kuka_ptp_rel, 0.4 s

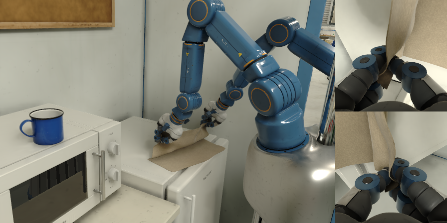R joints -51 69 -26 98 -36 -7 45, 508 160 949, 46 29 -84, 71 44 55, 0, tips 0 -6 116, 17 8 119, -20 2 117. L joints 13 35 -30 136 -6 -33 2, 365 414 948, 47 29 -83, -71 -44 -55, 0, tips 0 4 115, 18 -8 120, -18 -6 118. Torso joints 287. Camera -715 722 1426, 91 -27 -31, -27 -96 5

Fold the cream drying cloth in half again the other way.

R: PTP_REL {A1 -0.88, A2 0.70, A3 -1.19, A4 0.34, A5 0.66, A6 -1.38, A7 0.21}
L: PTP_REL {A1 0.33, A2 0.37, A3 0.21, A4 0.06, A5 -0.16, A6 -0.50, A7 0.18}
L: GRIP(0.3)
